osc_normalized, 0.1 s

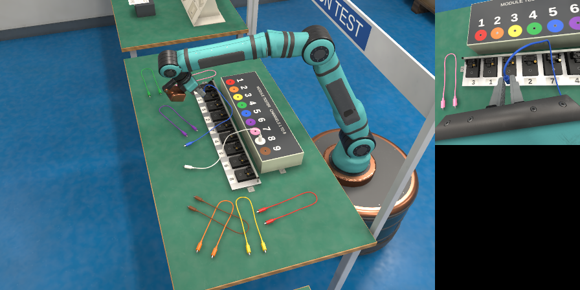R 775 -125 921, -54 -19 -82, -29 96 -3, 12. Base. Camera 925 1175 1962, -11 -68 -72, -99 17 0

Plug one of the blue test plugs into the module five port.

[-0.004, -0.003, -0.004, -0.005, 0.013, 0.015, 0.99, 0.000, 0.000, 0.000]
